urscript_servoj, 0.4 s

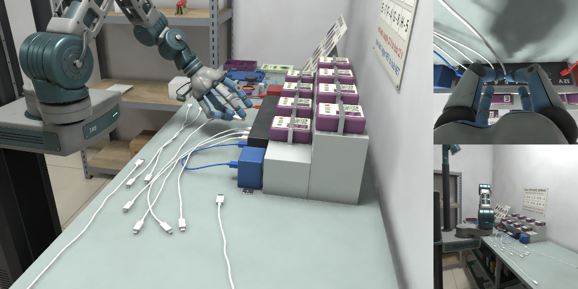R joints 42 -119 37 113 43 14 15, 492 220 873, 68 0 -73, 52 70 49, 52, tips 0 -15 154, 11 0 152, 0 56 167, -52 0 167. Torso joints 576. Base. Camera 743 -795 1276, -26 86 -44, 96 28 -1
servoj([0.7330, -2.0738, 0.6474, 1.9636, 0.7557, 0.2398, 0.2655])
rq_move(173)
set_thumb([0.000, -0.015, 0.154])
set_index([0.011, 0.000, 0.152])
set_middle([0.000, 0.056, 0.167])
set_ring([-0.052, 0.000, 0.167])
set_torso([0.576])
set_base([0.000, 0.000, 0.0000])

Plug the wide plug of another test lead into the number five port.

servoj([0.7404, -2.0468, 0.5531, 1.9959, 0.6242, 0.2513, 0.1295])
rq_move(197)
set_thumb([0.000, -0.008, 0.150])
set_index([0.003, 0.000, 0.147])
set_ring([-0.053, 0.000, 0.167])
set_base([0.000, 0.000, -0.0006])
